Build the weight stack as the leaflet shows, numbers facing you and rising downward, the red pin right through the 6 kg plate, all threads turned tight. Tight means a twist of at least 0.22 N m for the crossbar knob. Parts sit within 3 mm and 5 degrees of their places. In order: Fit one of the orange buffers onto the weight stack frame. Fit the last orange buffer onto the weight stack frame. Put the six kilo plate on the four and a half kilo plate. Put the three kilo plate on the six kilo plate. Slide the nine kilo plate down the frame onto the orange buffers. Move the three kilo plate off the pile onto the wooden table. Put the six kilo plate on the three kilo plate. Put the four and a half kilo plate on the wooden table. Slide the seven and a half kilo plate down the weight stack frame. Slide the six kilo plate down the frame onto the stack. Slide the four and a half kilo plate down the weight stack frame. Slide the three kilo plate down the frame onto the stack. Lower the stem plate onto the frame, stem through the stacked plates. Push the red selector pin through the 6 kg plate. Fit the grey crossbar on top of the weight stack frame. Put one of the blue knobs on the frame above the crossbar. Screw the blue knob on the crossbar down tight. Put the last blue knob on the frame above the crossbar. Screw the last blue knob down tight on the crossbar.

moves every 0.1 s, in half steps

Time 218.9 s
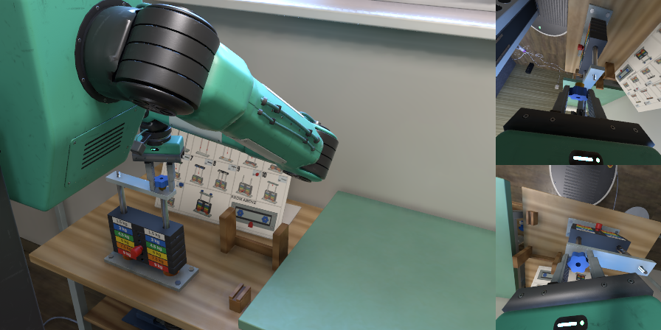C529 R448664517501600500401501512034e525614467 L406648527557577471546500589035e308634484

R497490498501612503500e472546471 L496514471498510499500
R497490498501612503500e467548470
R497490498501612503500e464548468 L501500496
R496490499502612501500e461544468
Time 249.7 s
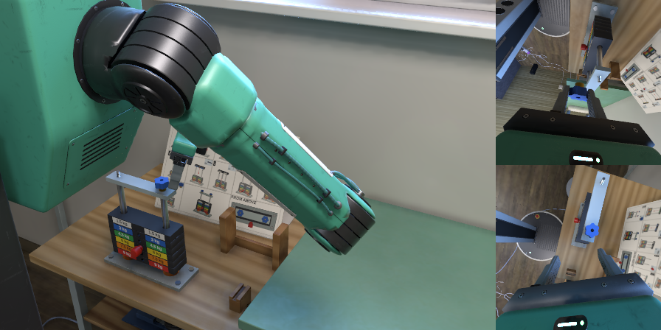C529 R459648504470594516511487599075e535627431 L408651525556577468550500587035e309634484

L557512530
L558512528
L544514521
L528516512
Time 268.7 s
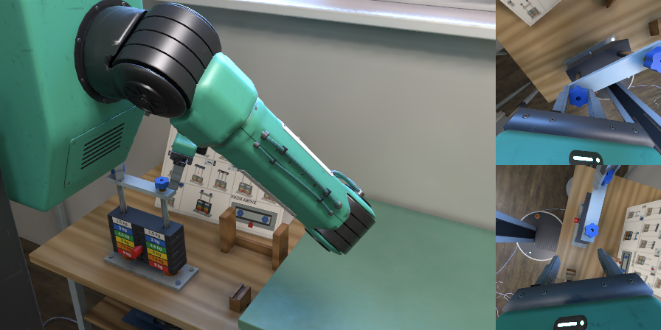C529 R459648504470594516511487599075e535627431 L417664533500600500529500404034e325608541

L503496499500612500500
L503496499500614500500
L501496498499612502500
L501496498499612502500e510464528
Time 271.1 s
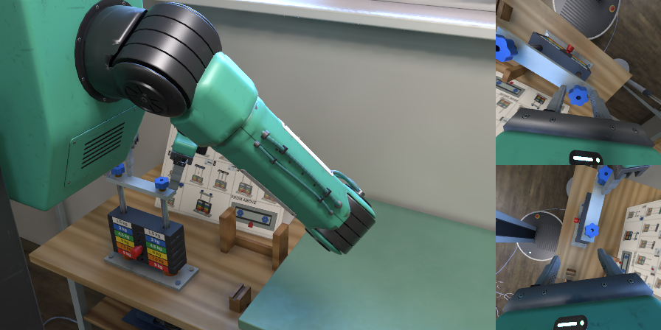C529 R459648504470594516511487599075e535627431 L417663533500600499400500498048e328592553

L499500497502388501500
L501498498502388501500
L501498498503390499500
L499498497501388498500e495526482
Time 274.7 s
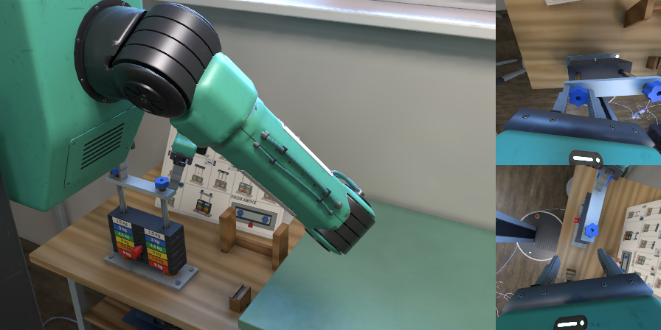C529 R459648504470594516511487599075e535627431 L417664533501600500566500425034e324612538

L500498500500612500500
L500498500500614500500
L500498500500612500500
L500498500500612500500
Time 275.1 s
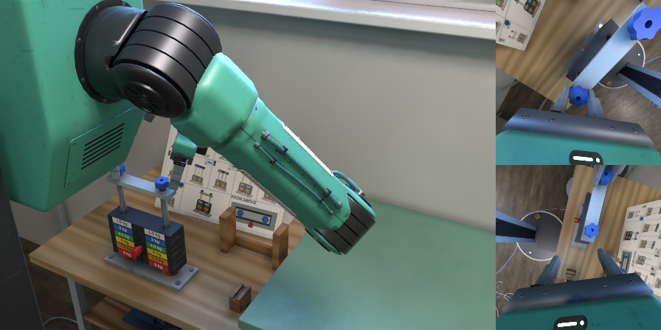C529 R459648504470594516511487599075e535627431 L417664533501600500488500401034e325604544

L501496498500612500500
L501496498499614502500
L501496498499612502500
L501496498500612500500e512464525
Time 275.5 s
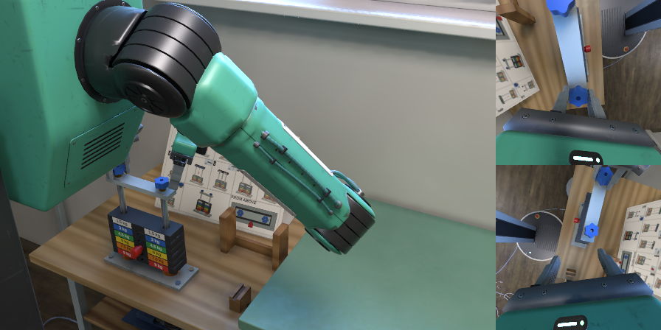C529 R459648504470594516511487599075e535627431 L417664533500600500418500443034e326598549

L501496498500612500500
L501496498499612502500
L501496498499612502500
L501496498499612502500
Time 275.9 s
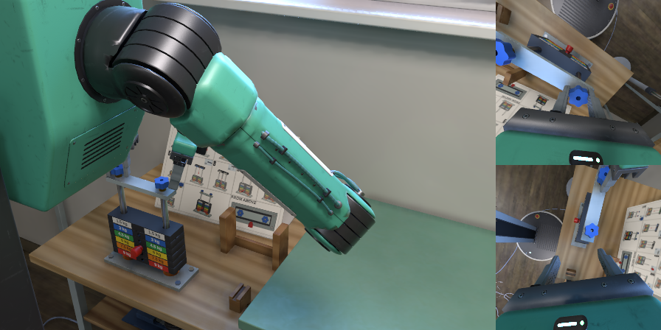C529 R459648504470594516511487599075e535627431 L417664533500600499402500522034e328592553

L500496500500612500500
L500496500502612501500
L500496500502606501500
L500496500500566500500
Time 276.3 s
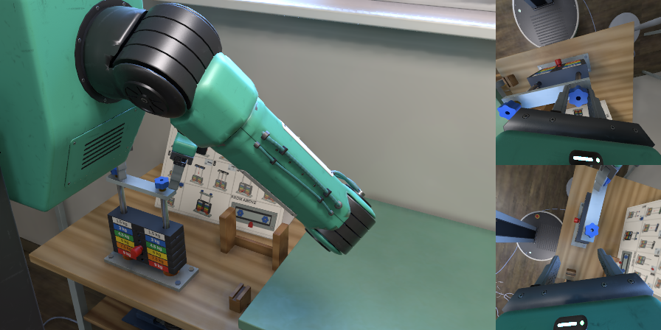C529 R459648504470594516511487599075e535627431 L417664533500600500446500584034e330586557

L500496500502524501500
hold
hold
L500496500502456501514
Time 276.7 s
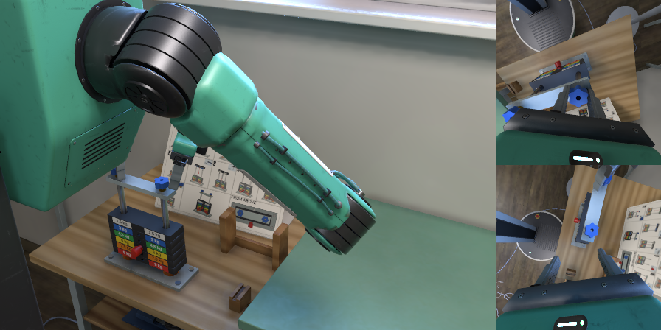C529 R459648504470594516511487599075e535627431 L417664533500600500447500585034e331585557

L500496500502412501500
L499496497502394501500
L499498497500394500500e494522488
L499500497500394500500
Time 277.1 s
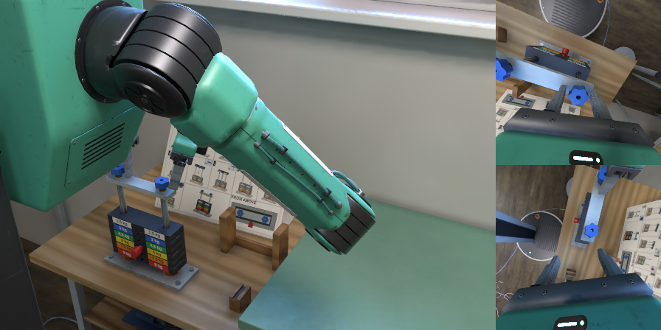C529 R459648504470594516511487599075e535627431 L417663533500600499403500523048e329590554

L499500497502394501500
L499498497502394501500
L499498497501394498500
L499500497501394498500
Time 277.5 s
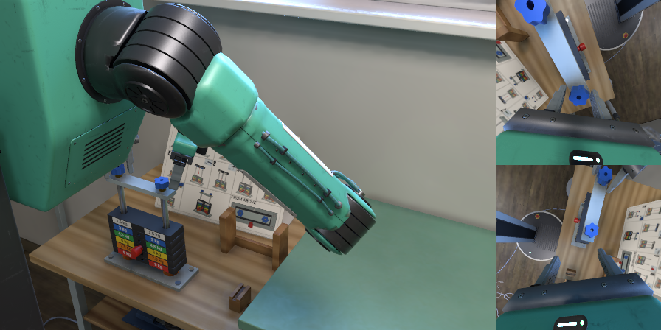C529 R459648504470594516511487599075e535627431 L417664533500600499415500447048e327596551

L499500497500394500500
L501498498500394500500
L499498497502394501500e499524484
L499498497502394501500
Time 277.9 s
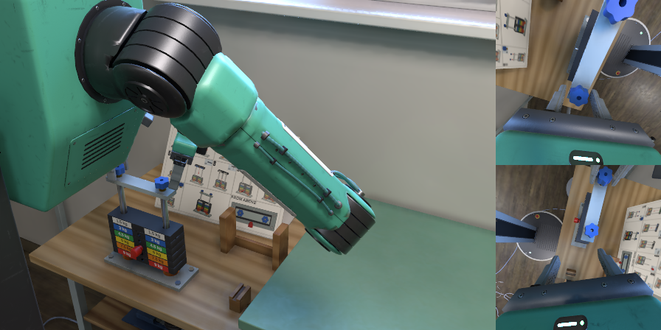C529 R459648504470594516511487599075e535627431 L417664533500600500477500403048e326602547

L501498498500394500500
L499500497500394500500
L499500497501394498500
L499498497503396499500
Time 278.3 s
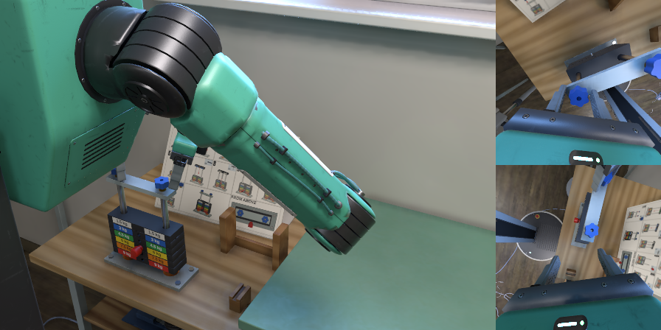C529 R459648504470594516511487599075e535627431 L417664533501600500553500415048e325608541

L499498497500396500500
L499498497500394500500e503530475
L499500497500394500500
L499500497502396501500
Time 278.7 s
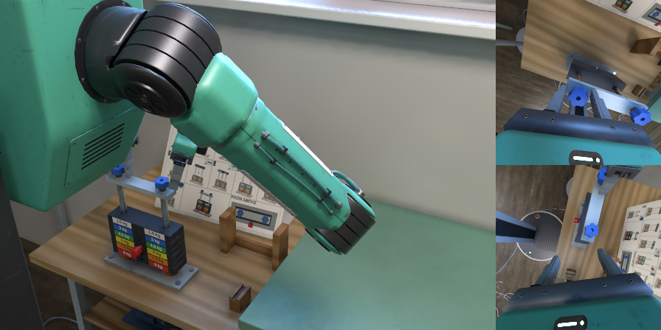C529 R459648504470594516511487599075e535627431 L418663533500600500595500469048e325615536

L499500497502394501500
L501498496501394498500
L499498497501396498500e508536464
L499498497502396501500
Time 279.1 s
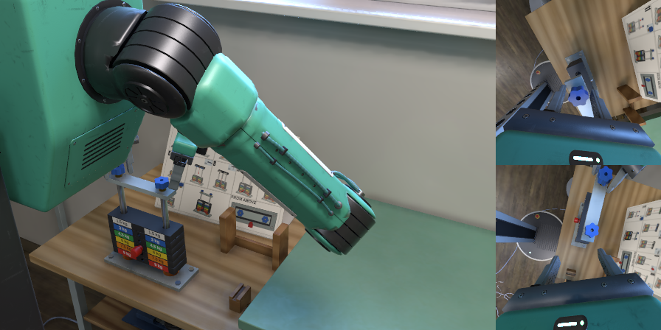C529 R459648504470594516511487599075e535627431 L417664533500600500589500545048e326624527

L499498497502402501500
L499500497500438500500
L499500497500478500500
hold
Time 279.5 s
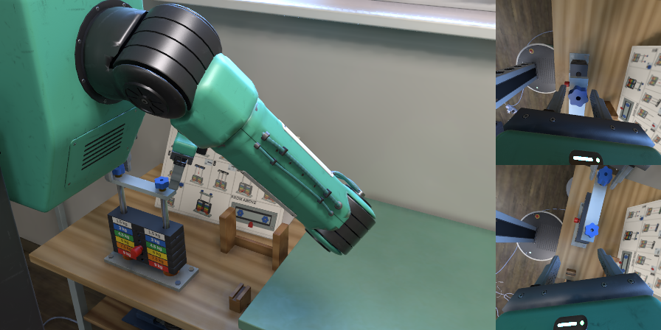C529 R459648504470594516511487599075e535627431 L417664533500600500559500581048e328629521

hold
L501498498501544498460
L501498498500588500460e488460545
L500498500500606500464
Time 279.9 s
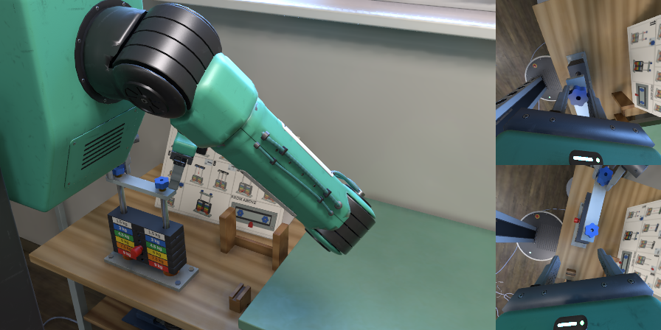C529 R459648504470594516511487599075e535627431 L418664533500600500586500551035e326625525

L500496500500606500500
L500496500500606500500
L500496500500606500500
L500496500500608500500
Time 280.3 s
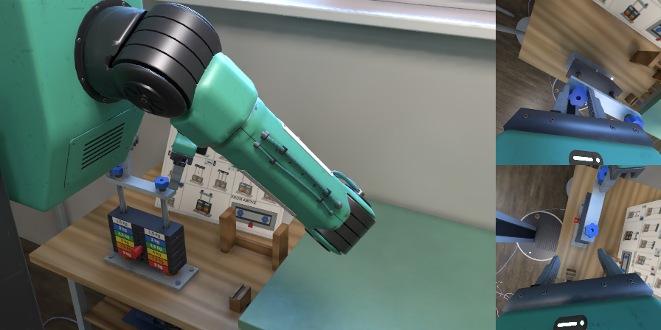C529 R459648504470594516511487599075e535627431 L417664533500600500597500475035e325617534

L500496500500608500500
L500496500500606500500e504460537
L500496500500606500500
L500496500499606502500
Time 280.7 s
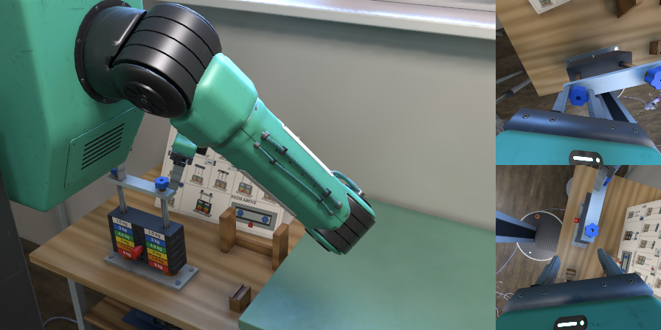C529 R459648504470594516511487599075e535627431 L417664533501600500550500413035e324609541

L500496500499606502500
L502496501500606500500
L501496498500608500500
L501496498500608500500
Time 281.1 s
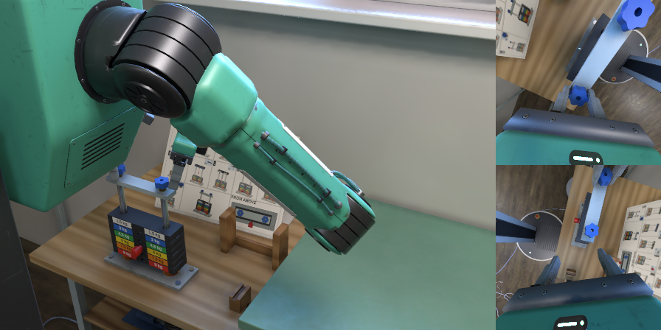C529 R459648504470594516511487599075e535627431 L417664533501600500484500401035e325603546

L501496498500606500500
L501496498499604502500
L501496498499606502500e512466525
L501496498499606502500
